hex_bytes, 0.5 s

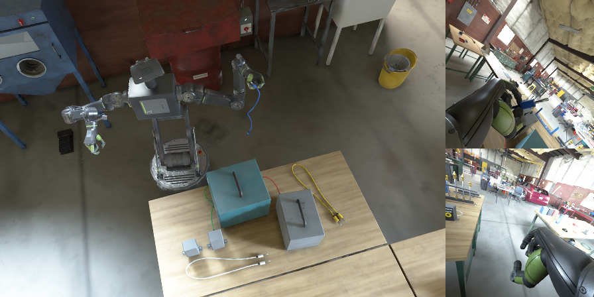R -803 1701 1006, 26 91 -32, -27 -26 -93, 16, tips 17 25 106, 17 68 107, 6 44 74, -10 40 66, -22 39 59. L 96 1513 1259, -4 14 -99, -99 14 6, 0, tips 16 -36 106, 22 -54 108, 6 -45 62, -10 -43 55, -22 -42 51. Base. Camera 2040, -5 86 51, 100 6 0

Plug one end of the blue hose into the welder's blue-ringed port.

800800800800800800D5E800800800800800800800800800800800800800800800800800800800800800FE9800800800800800800800800800800800800800800800800800800
